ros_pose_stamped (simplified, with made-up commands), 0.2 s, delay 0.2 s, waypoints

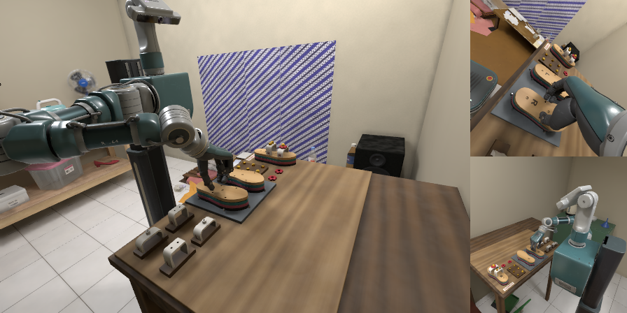R 377 -180 77, 6 1 -100, 12 99 1, 27, tips 16 25 123, 23 67 124, 6 68 124, -10 41 63, -21 39 57. Base. Camera 698 -644 390, -44 81 -39, 89 45 -9
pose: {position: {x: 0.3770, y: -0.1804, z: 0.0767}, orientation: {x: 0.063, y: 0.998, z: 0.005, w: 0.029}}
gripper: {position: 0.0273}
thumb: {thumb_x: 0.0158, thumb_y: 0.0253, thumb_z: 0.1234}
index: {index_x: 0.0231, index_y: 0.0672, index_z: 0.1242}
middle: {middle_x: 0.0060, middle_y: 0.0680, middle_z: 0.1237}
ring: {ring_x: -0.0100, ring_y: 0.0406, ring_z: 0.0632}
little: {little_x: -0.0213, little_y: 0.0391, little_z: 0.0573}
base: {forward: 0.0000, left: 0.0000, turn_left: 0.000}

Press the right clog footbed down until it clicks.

pose: {position: {x: 0.3708, y: -0.1813, z: 0.0787}, orientation: {x: 0.063, y: 0.998, z: 0.001, w: 0.019}}
gripper: {position: 0.0216}
thumb: {thumb_x: 0.0146, thumb_y: 0.0282, thumb_z: 0.1247}
index: {index_x: 0.0236, index_y: 0.0652, index_z: 0.1254}
middle: {middle_x: 0.0068, middle_y: 0.0636, middle_z: 0.1257}
ring: {ring_x: -0.0099, ring_y: 0.0406, ring_z: 0.0658}
little: {little_x: -0.0213, little_y: 0.0391, little_z: 0.0599}
base: {forward: 0.0000, left: 0.0000, turn_left: 0.001}
